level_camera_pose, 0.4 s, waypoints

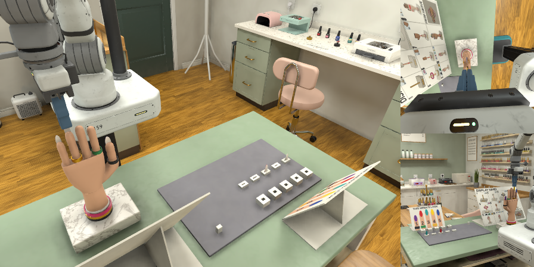R -271 301 462, 0 100 0, -58 0 81, 0. Base. Camera 1478, 0 58 81, 100 0 0
R432575366500600500442500581000 B500500500

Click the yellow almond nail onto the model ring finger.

R432578366500600500442500581000
